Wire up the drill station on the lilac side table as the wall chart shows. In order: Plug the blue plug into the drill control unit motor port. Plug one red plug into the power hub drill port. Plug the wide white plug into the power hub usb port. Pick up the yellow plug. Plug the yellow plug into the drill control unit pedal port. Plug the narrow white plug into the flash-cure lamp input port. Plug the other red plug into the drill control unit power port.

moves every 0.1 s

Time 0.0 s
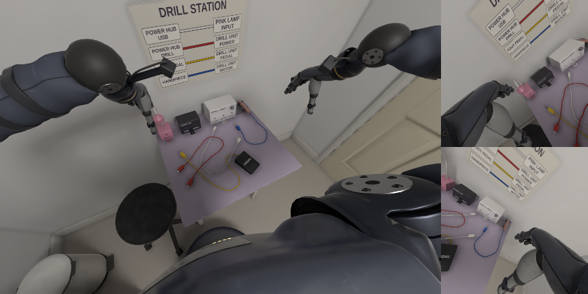C555 R570580354500600500463500593096t515488623i521606624m504606625r487607622l472604602e630522270 L450578329500600500537500407096t515512623i521394624m504394625r487393622l472396602e389546268

hold
B500500505
B500500519
R499500500 L499500499 B500500538
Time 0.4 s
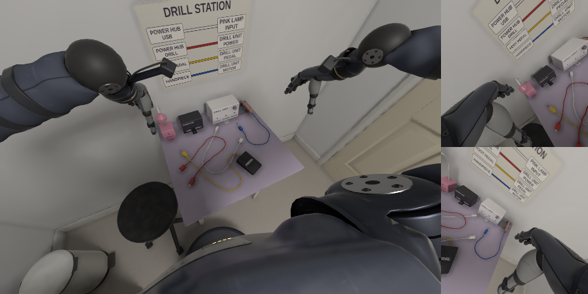C555 R570580354500600500463500593096t515488623i521606624m504606625r487607622l472604602e630522268 L450578329500600500537500407096t515512623i521394624m504394625r487393622l472396602e389546270

R497499500 B500500554
R496499500 B500500562
L497500500 B500500562
R500500500 B500500556
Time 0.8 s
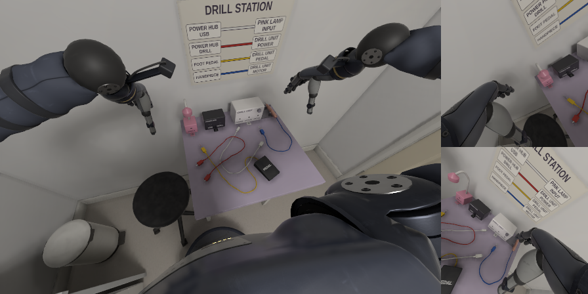C555 R569580354500600500463500593096t515488623i521606624m504606625r487607622l472604602e632522268 L450578329500600500537500407096t515512623i521394624m504394625r487393622l472396602e391546271

B500500544
B500500527
R502500499 L502500500
R503500499 L503500500
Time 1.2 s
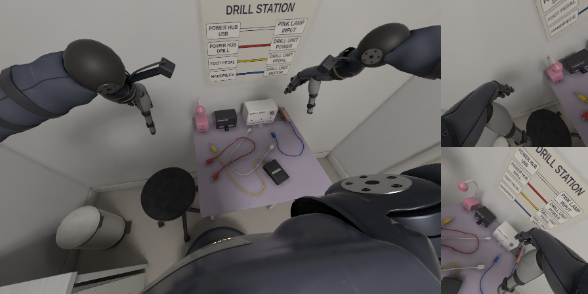C555 R570580354500600500463500593096t515488623i521606624m504606625r487607622l472604602e630522270 L450578329500600500537500407096t515512623i521394624m504394625r487393622l472396602e389546268

hold
hold
hold
hold
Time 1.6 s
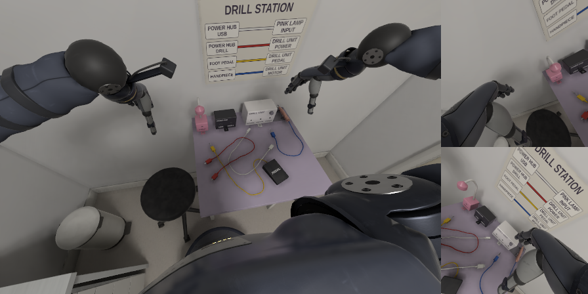C555 R570580354500600500463500593096t515488623i521606624m504606625r487607622l472604602e630522270 L450578329500600500537500407096t515512623i521394624m504394625r487393622l472396602e389546268

hold
Ri498500500m500487500r500495501
Ri496500500m500461491r500472499l501485506
Ri495500500m501444468r501440477l505454502
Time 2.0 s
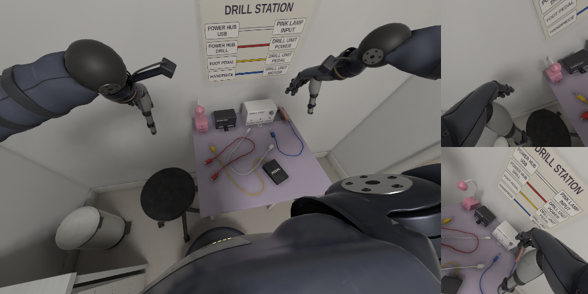C555 R570580354500600500463500593089t515488623i518605624m504577621r487587622l473595607e630522270 L450578329500600500537500407096t515512623i521394624m504394625r487393622l472396602e389546268

Rm502455454r502442452l507437477
Ri498500500m502478461r505468448l506454454
Rr502494469l504483460
Rr500500490l501499482
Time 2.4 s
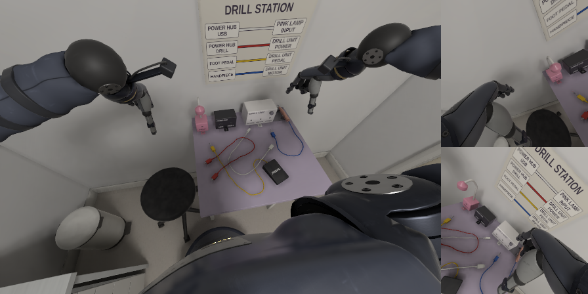C555 R570580354500600500463500593072t515488623i515605624m506544576r490541568l478538564e630522270 L450578329500600500537500407096t515512623i521394624m504394625r487393622l472396602e389546268

Rm500500498r500500498l500501494
R500498500t500506501i500494501r500500498l501501496
R500492500t500512501i500489501
R500489499t500513501i500488501
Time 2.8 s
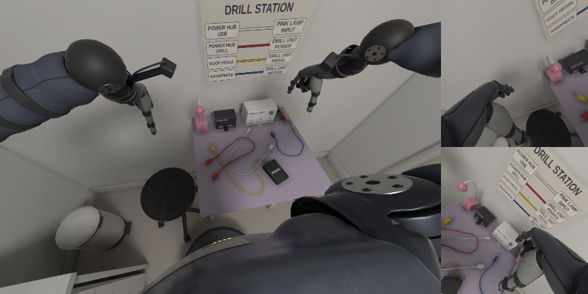C555 R570578354500600500463500593058t515497624i515596625m506544575r490540566l479539560e630522270 L450578329500600500537500407096t515512623i521394624m504394625r487393622l472396602e389546268

Rt500513500i500487500
Rt500512500i500486500
Rt500513500i500487500
Rt500513500i500487500
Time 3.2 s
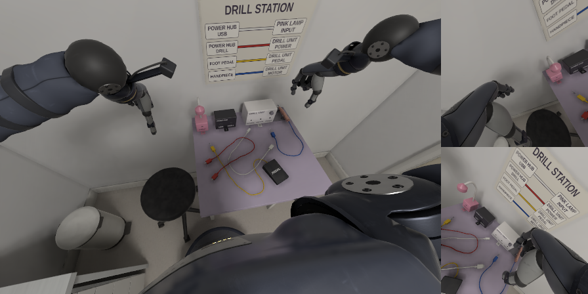C555 R570577354500600500463500593035t515512624i515580625m506544575r490540566l479539560e630521269 L450578329500600500537500407096t515512623i521394624m504394625r487393622l472396602e389546268

Rt500510500i500495500
Rt500502500i500495500
R499500503501499500500t500502500
R499500508503498499500t500499500i500499500
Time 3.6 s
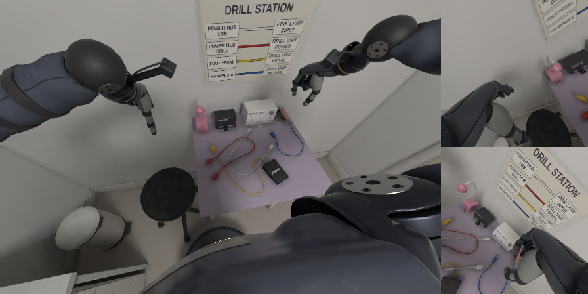C555 R570577355500600501462499592026t515518624i516573625m506544574r490540566l479539560e630522270 L450578329500600500537500407096t515512623i521394624m504394625r487393622l472396602e389546269

R498501515506497499500t500510499i500491499m500500498r500500499l500500498
R497502522510496498500t500501500i499500500m500500499r499500500l500499500
R496503527513494498500t500501500m500500501e500509513
R494503531515492497500t500497500m500500501r500500501l500500501e499510516
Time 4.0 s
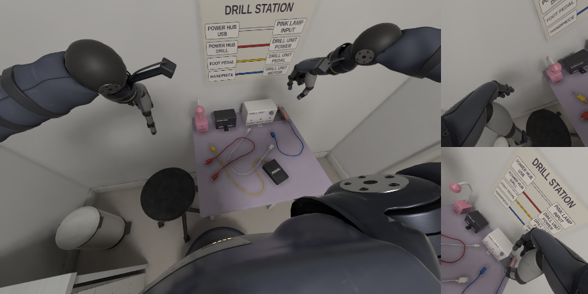C555 R568578365502599516455486588022t515521624i515573625m506544574r490540566l479539560e630525274 L450578329500600500537500407096t515512623i521394624m504394625r487393622l472396602e389546268

R492504534517490497500t500499500e499514518
R489505536519489497500e500519519
R488506536521488496500e500523519
R487507534522486495500e499527519
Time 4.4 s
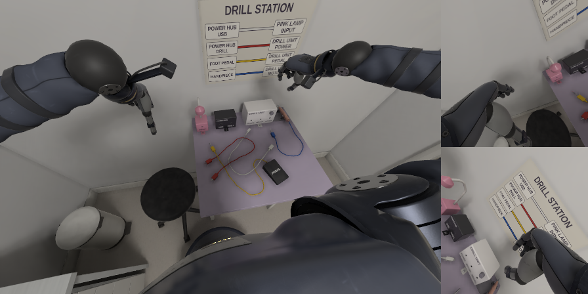C555 R564580381502590543440467572023t515520624i515573625m506544574r490540566l479539560e630533282 L450578329500600500537500407096t515512623i521394624m504394625r487393622l472396602e389546268

R485510530523485495500e499528516
R484513525523484495500e498531515
R484517519521483494500e499534511
R486522513520483493500
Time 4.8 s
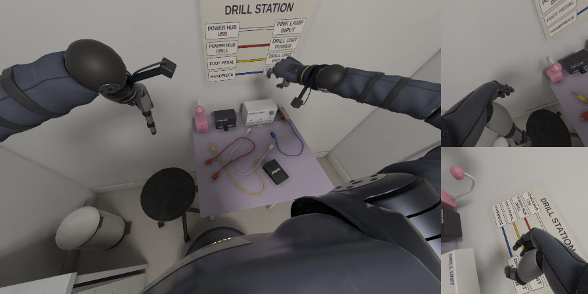C555 R557586392495572569422454543023t515520624i515573625m506544574r490540566l479539560e629546289 L450578329500600500537500407096t515512623i521394624m504394625r487393622l472396602e389546268

R493532507517484491500
R503543501513484487500
R513554494508484484500
R519560487504484482500
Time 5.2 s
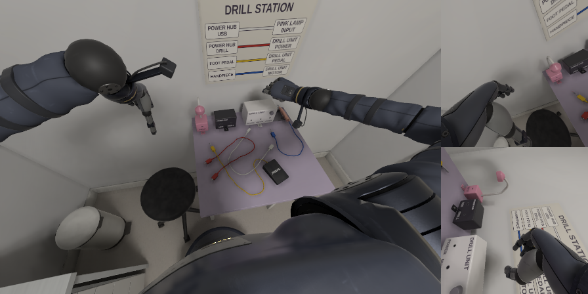C555 R559605392490561578407466515023t515520624i515573625m506544574r490540566l479539560e629555290 L450578329500600500537500407096t515512623i521394624m504394625r487393622l472396602e389546268

R521560481501485482500
R521557476498485483500e501506497 Le499500500
R521553473496485485500
R520547473495487487500
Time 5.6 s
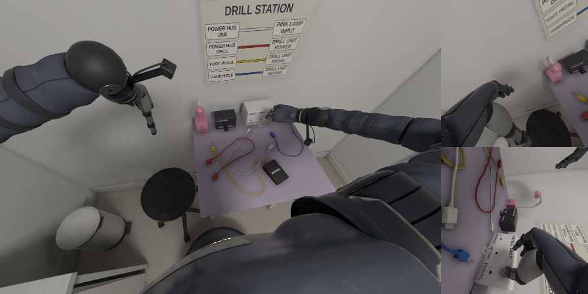C555 R568630382488566574401489494023t515520624i515573625m506544574r490540566l479539560e629559289 L450578329500600500537500407096t515512623i521394624m504394625r487393622l472396602e389546268

R517537477496489489500
R514529480496492491500
R510519486497495494500
R505509493498497497500
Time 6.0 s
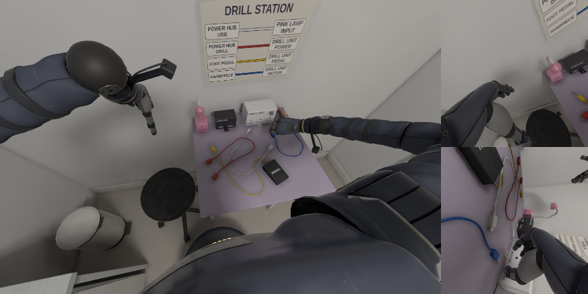C555 R573641374488570570401500483023t515520624i515573625m506544574r490540566l479539560e629559289 L450578329500600500537500407096t515512623i521394624m504394625r487393622l472396602e389546268

R502502497
hold
hold
hold
hold
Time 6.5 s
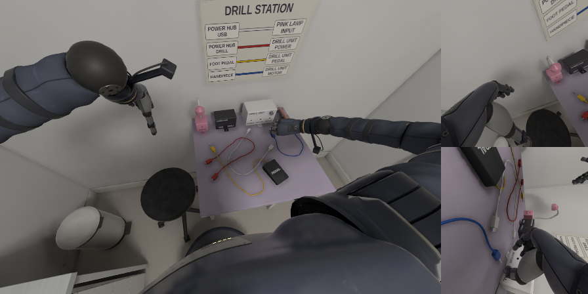C555 R573641374488571570401500483023t515520624i515573625m506544574r490540566l479539560e629559289 L450578329500600500537500407096t515512623i521394624m504394625r487393622l472396602e389546268

R500506500t500502500i500498500
R500513501500499500500t500505500i500495500
R500518501500498500500
R500519501t500504500i500495500
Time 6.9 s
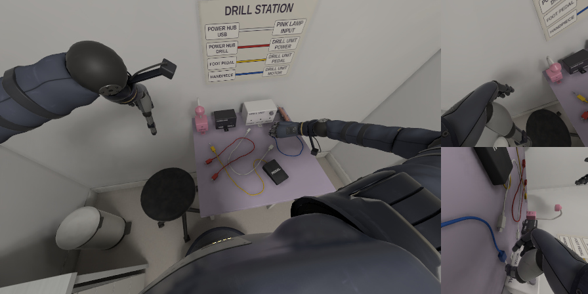C555 R573646374487571569402500481017t515525624i515569625m506544574r490540566l479539560e628564288 L450578329500600500537500407096t515512623i521394624m504394625r487393622l472396602e389546268

R500518500t500504500i500495500
R500514499i500495500
R500507500t500504500i500495500
Rt500504500i501495500
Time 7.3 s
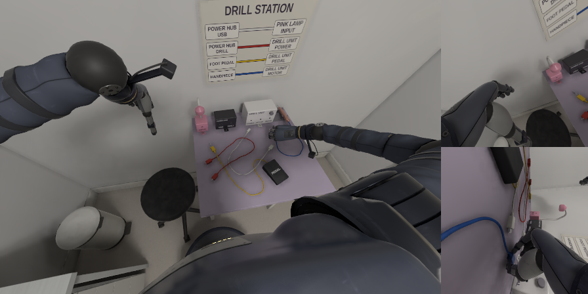C555 R573651374487571569402500481010t515529624i515563626m506544574r490540566l479539560e627570288 L450578329500600500537500407096t515512623i521394624m504394625r487393622l472396602e389546268

Rt500504500i501495500
Rt500504500i501495500
Rt500504500i500494500
Rt500503499i500496498
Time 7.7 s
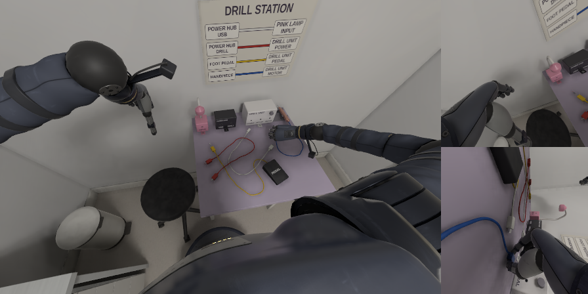C555 R573651374487571569402500481006t515531625i515560626m506544574r490540566l479539560e627570288 L450578329500600500537500407096t515512623i521394624m504394625r487393622l472396602e389546269

Rt501508497i501491496m500500498r500500498l500500498
Rt501510497i502490496m500500497r500500497l501500497
Rt501506498i501495498m500500497r500500497
R500498499i501495499m500500497r500500497l501500497
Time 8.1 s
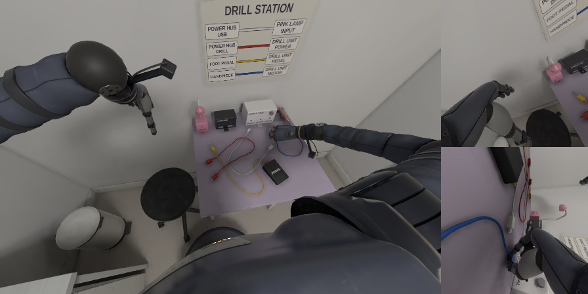C555 R573651374487571569402500481005t515531624i516559625m506544571r490540563l479539557e627570288 L450578329500600500537500407096t515512623i521394624m504394625r487393622l472396602e389546268

R500491499m500500497r500500497
R499482499m500500497r500500497l500500498
R491477501
R482479505m500500497r500501498l500501498
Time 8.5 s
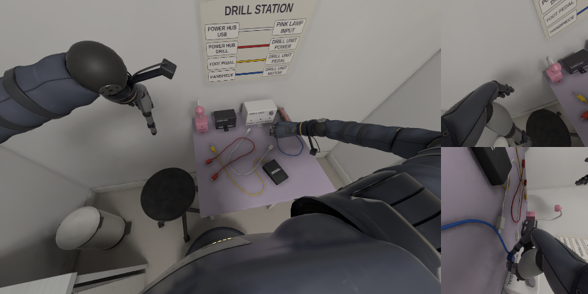C555 R571644374487571569402500481005t515532624i516560625m506544568r490540560l479539555e628564289 L450578329500600500537500407096t515512623i521394624m504394625r487393622l472396602e389546269

R473487511
R469496516501501500500
R477502518m500500499r499501499l500501499
R490503517
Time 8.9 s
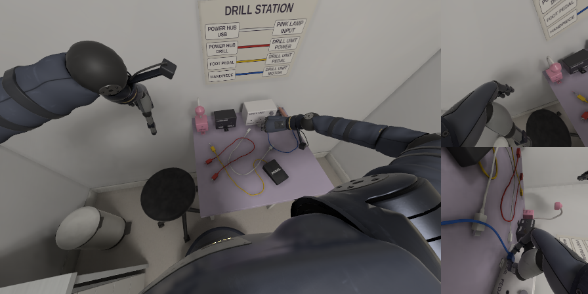C555 R561643381487570570402500482005t515532624i516560625m507544566r490541559l479541553e625570292 L450578329500600500537500407096t515512623i521394624m504394625r487393622l472396602e389546268

R498502510
R499501503
hold
hold
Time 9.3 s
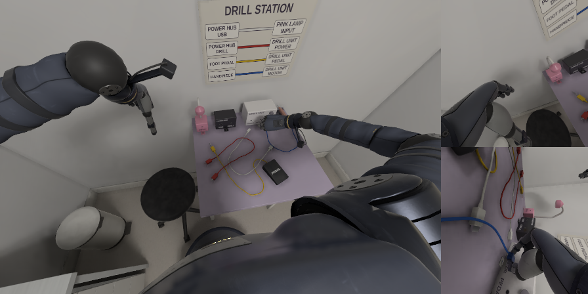C555 R560643383487570570402500482005t515532624i516560625m507544566r490542558l478541553e624572294 L450578329500600500537500407096t515512623i521394624m504394625r487393622l472396602e389546269

R500500501500499501500
R500500503499498502500
R499500504
R499499505
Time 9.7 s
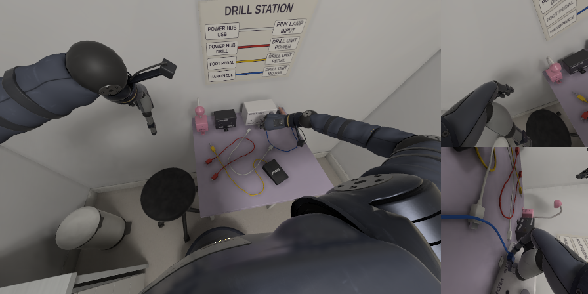C555 R560643384485571569402498480005t515532624i516560625m507544566r490542558l478541553e623574294 L450578329500600500537500407096t515512623i521394624m504394625r487393622l472396602e389546268

R499499505
R499500505
R499500503
hold
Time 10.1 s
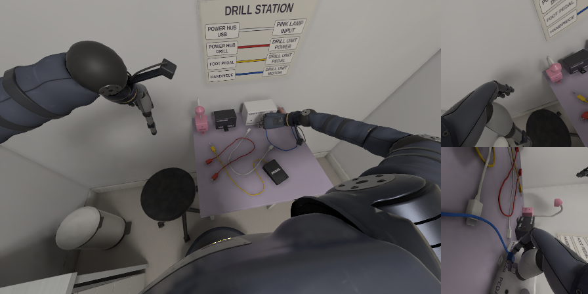C555 R560643386485571569402498480005t515532624i516560625m507544566r490542558l478541553e622575295 L450578329500600500537500407096t515512623i521394624m504394625r487393622l472396602e389546268

hold
Rt501507498i501492497
Rt501513496i502487495
R499500504t502518494i503483493m500500499r500501499
R499500507m500501498r500501498l500500499e496508503
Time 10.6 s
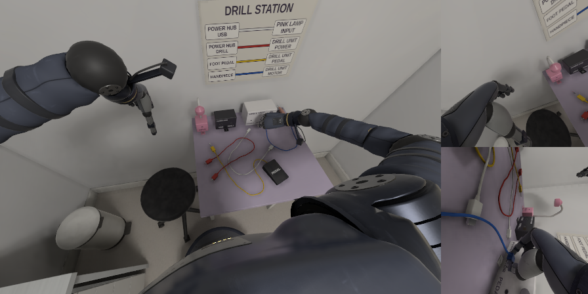C555 R560643386485571569402498480004t515532624i516559625m507544565r490542558l478541553e622575296 L450578329500600500537500407096t515512623i521394624m504394625r487393622l472396602e389546269

R499500509500499499500
R500500509501497498500m500501498l500501499
R499498511501497498500t501521493i502480492r500501499
R499500513501497498500t501525490i503476489
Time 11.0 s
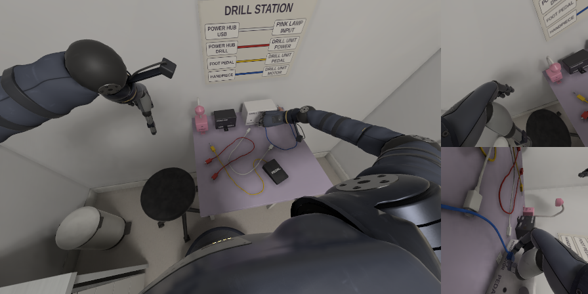C555 R559643390484571569403500477005t516532624i516558625m507545563r490543556l478542552e619578298 L450578329500600500537500407096t515512623i521394624m504394625r487393622l472396602e389546269

R499501513t502529488i505473487
R499499514t502531486i506469484
R499500516t501534484i506466481
R498500518t502536482i506464479
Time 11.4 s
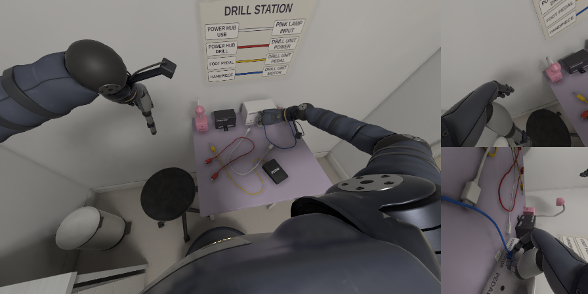C554 R558643393483571569403501475004t518534623i517559625m507545563r490543556l478542551e617580301 L450578330500600500537500407096t515512623i521394624m504394625r487393622l472396602e389546270

R498501514l500500499
R500500509
R500500506501502501500
R500501503501503501500
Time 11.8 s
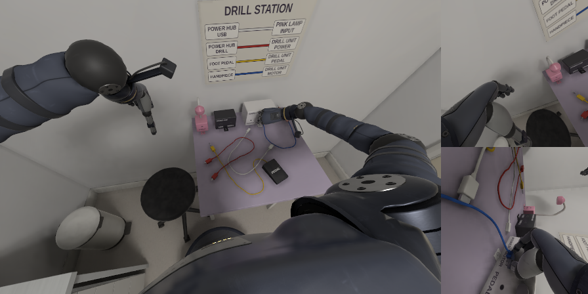C555 R558643394483571569403501475003t519534623i517559625m507545563r490543556l478542551e616580301 L450578330500600500537500407096t515512623i521394624m504394625r487393622l472396602e389546269

R500500500500503502500
R501500498500503502500
R500500498
Rt503533484i506467482
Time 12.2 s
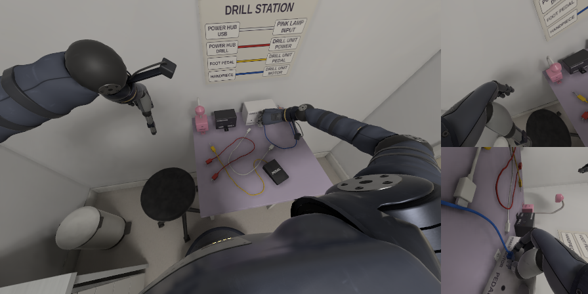C555 R559643392485570569402499479004t517534623i516559625m507545563r490543556l478542551e618579299 L450578329500600500537500407096t515512623i521394624m504394625r487393622l472396602e389546268

R500500499t502526489i504474488m500500499r500500499
Rt501518494i503481493r500501498l500500499
Rt501516495i502483494r500500499
Rl501500500
Rt502517494r500500501
R501500499
hold
Rt503519493i504480492m500500501l500500501
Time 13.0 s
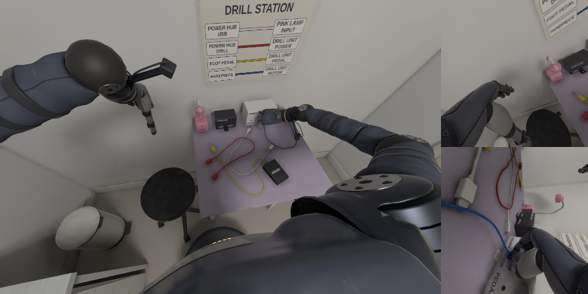C555 R559643392484570569402499479004t516533624i516559625m507545562r490544556l478542550e618579299 L450578329500600500537500407096t515512623i521394624m504394625r487393622l472396602e389546268

Rt503523491i504477489
Rt504526489i505473487
Rt502514496i500485494
Rt499500500i497499500m500500499
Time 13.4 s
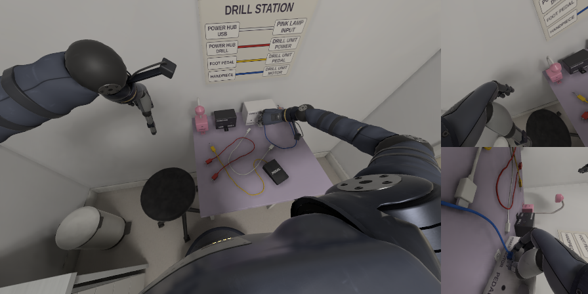C555 R559643392485570569402499479004t516533624i517560625m507545563r490544556l478542551e618579299 L450578329500600500537500407096t515512623i521394624m504394625r487393622l472396602e389546268

Rt500498500i499502500
R500499499t501497500i499503500
R500498500t501496500i499503500
Rt500492500i499508500m500499503r500499502l500499501
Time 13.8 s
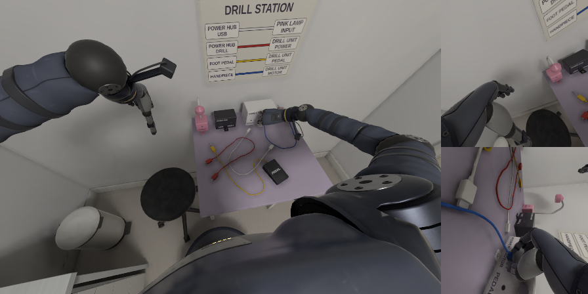C555 R559642392485571569402499479011t516529624i516564626m507545562r490544556l478542551e618579299 L450578329500600500537500407096t515512623i521394624m504394625r487393622l472396602e389546268

R501494497500498500500t499491500i499511499m500499504r500497506l501498505
R502488490500495500500m500499508r500499504l501499503
R498484481500489500500i500504500r500497504l501499505
R491484473500480500500m499500506r500498504l501499504
